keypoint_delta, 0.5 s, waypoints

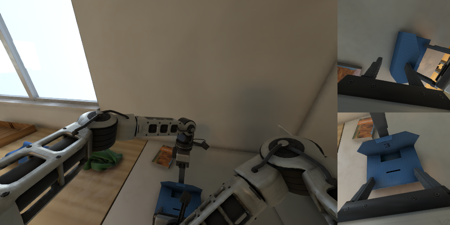R 31 482 223, 13 73 67, 98 0 -18, 108. L 55 439 344, -5 97 -24, -18 -25 -95, 62. Base. Camera 532, 0 41 91, 100 0 0

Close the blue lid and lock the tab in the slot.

R500504501496504497505503496 L497543482493482473494503476 B500500500
